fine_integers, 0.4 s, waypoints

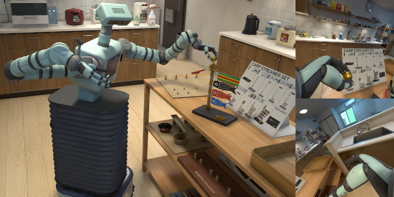R 296 -478 343, 72 56 -39, 53 -82 -21, 81, tips 13 -10 103, 18 89 104, 3 90 105. L 664 219 278, 49 -63 -61, -79 -61 0, 17, tips 13 -23 104, 20 -53 106, 5 -53 105. Base. Camera 748 -1523 732, -24 89 -39, 96 27 3
29613,-47790,34267,-22358,-4896,-13599,8060,1262,-1034,10330,1783,8897,10428,340,8962,10529,66417,21897,27821,22586,-11042,11141,1719,1272,-2313,10443,2038,-5327,10558,498,-5258,10493,0,0,0

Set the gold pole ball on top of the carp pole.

29609,-47842,34250,-22349,-4895,-13590,8060,1258,-1031,10331,1784,8896,10429,337,8961,10529,66232,13217,32316,22929,-11032,10831,240,1367,-3318,10171,1914,-4624,10359,493,-4897,10347,10,-11,-3
